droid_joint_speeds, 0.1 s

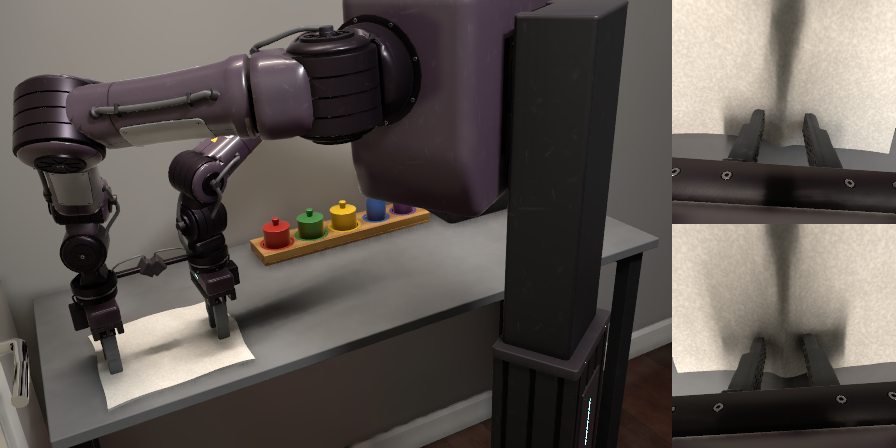R joints 81 -15 -121 60 -60 6 107, 440 110 16, 0 0 -100, 88 -47 0, 35. L joints 88 36 -127 75 -52 7 15, 528 272 16, 0 0 -100, -88 47 0, 37. Torso joints 792. Base. Camera -333 797 646, 54 -74 -41, -82 -56 -7

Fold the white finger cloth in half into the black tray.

[-0.02, -0.01, -0.01, -0.03, 0.02, -0.01, -0.01, 0.73, 0.00, 0.00, 0.00, 0.00, 0.00, 0.00, 0.00, 0.71, 0.000, 0.000, 0.000, 0.00]
